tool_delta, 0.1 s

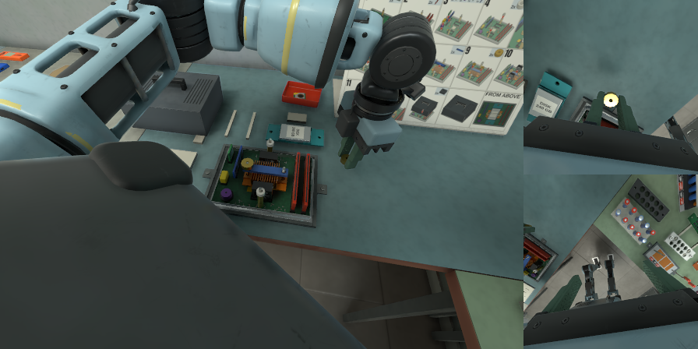R 306 84 -28, 0 100 0, 73 0 -69, 110. L 177 342 293, 0 100 0, 19 0 -98, 23. Base. Head 43 54. Camera 400, 0 81 59, 100 0 0

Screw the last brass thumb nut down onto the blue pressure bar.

R500500500 L481500463500500481496 B500500500
